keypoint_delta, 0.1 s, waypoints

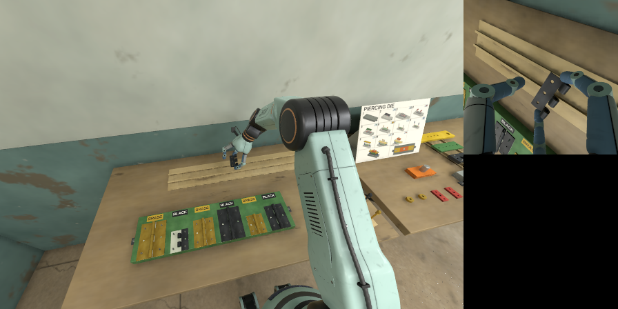R -1 605 555, -46 88 -4, 88 47 7, 72, tips 0 -38 146, 42 19 147, -44 21 146. Base. Head -12 46. Camera 1538, 0 72 70, 100 0 0

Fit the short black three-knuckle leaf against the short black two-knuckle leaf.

R496500494513507501487493499t500500500i486497498m514497498 B499500500 E500500
